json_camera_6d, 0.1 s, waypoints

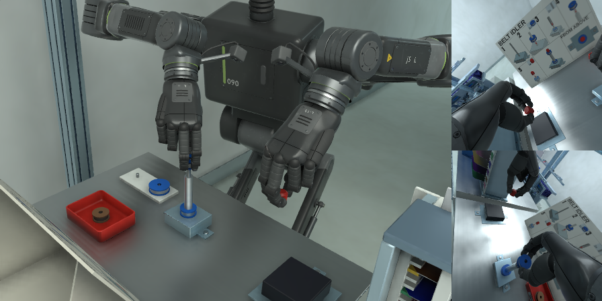R -65 15 866, -4 89 46, 7 46 -89, 21, tips 14 27 124, 24 63 125, 6 63 125, -10 43 56, -22 42 51. L 83 62 720, -5 87 50, 66 -35 67, 9, tips 14 -34 124, 24 -59 125, 6 -59 125, -10 -43 56, -22 -42 51. Camera 588, 5 -87 -49
{"right": {"position": [-0.065, 0.015, 0.866], "rotation": [0.996, 0.005, 0.083, 0.072, 0.458, -0.886], "gripper": 0.021, "thumb": [0.014, 0.027, 0.124], "index": [0.024, 0.063, 0.125], "middle": [0.006, 0.063, 0.125], "ring": [-0.010, 0.043, 0.056], "little": [-0.022, 0.042, 0.051]}, "left": {"position": [0.083, 0.062, 0.720], "rotation": [-0.750, -0.361, 0.554, 0.659, -0.346, 0.668], "gripper": 0.009, "thumb": [0.014, -0.034, 0.124], "index": [0.024, -0.059, 0.125], "middle": [0.006, -0.059, 0.125], "ring": [-0.010, -0.043, 0.056], "little": [-0.022, -0.042, 0.051]}}

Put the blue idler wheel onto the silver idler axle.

{"right": {"position": [-0.066, 0.031, 0.874], "rotation": [0.996, 0.006, 0.084, 0.072, 0.458, -0.886], "gripper": 0.007, "thumb": [0.016, 0.037, 0.122], "index": [0.023, 0.058, 0.123], "middle": [0.006, 0.060, 0.123], "ring": [-0.011, 0.042, 0.056], "little": [-0.022, 0.041, 0.051]}, "left": {"position": [0.083, 0.062, 0.719], "rotation": [-0.753, -0.355, 0.554, 0.656, -0.342, 0.673], "gripper": 0.000, "thumb": [0.014, -0.042, 0.122], "index": [0.023, -0.055, 0.124], "middle": [0.006, -0.054, 0.124], "ring": [-0.010, -0.043, 0.056], "little": [-0.022, -0.041, 0.051]}}
